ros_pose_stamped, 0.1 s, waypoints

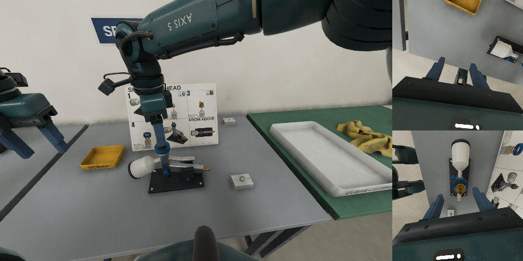R 398 123 234, 0 0 -100, 91 42 0, 69. L 310 360 245, 0 0 -100, 28 -96 0, 59. Base. Camera 116 5 456, 80 4 -60, 5 -100 0
right_pose: {position: {x: 0.3980, y: 0.1230, z: 0.2337}, orientation: {x: 0.539, y: 0.842, z: -0.002, w: 0.000}}
right_gripper: {position: 0.0690}
left_pose: {position: {x: 0.3103, y: 0.3601, z: 0.2446}, orientation: {x: 0.990, y: 0.142, z: 0.001, w: 0.000}}
left_gripper: {position: 0.0594}
base: {forward: 0.0000, left: 0.0000, turn_left: 0.000}

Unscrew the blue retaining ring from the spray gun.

right_pose: {position: {x: 0.4080, y: 0.1235, z: 0.2137}, orientation: {x: 0.536, y: 0.844, z: -0.004, w: -0.003}}
right_gripper: {position: 0.0600}
left_pose: {position: {x: 0.3105, y: 0.3601, z: 0.2445}, orientation: {x: 0.990, y: 0.138, z: 0.000, w: 0.002}}
base: {forward: 0.0000, left: -0.0001, turn_left: 0.000}
